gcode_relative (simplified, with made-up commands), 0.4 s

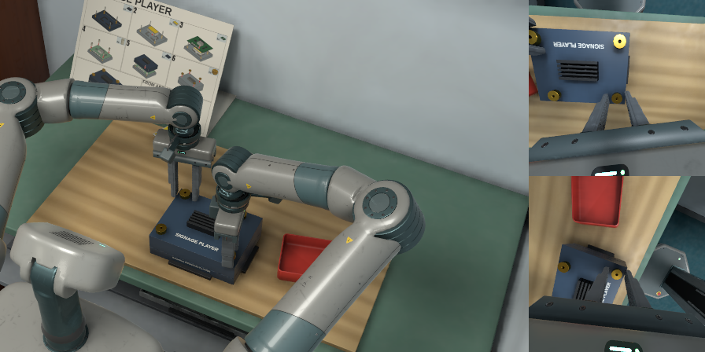R 501 -81 891, 0 0 -100, -97 -22 0, 38. L 614 87 891, 0 0 -100, -21 98 0, 38. Base. Camera -455 -482 2214, 65 23 -72, 40 -91 7

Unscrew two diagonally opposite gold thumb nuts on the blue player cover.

T1 G91 G1 X0.0 Y0.0 Z0.0 A0.0 B0.1 C0.4 S12.8
T2 G91 G1 X0.1 Y0.3 Z0.0 A0.0 B0.1 C0.5 S12.7
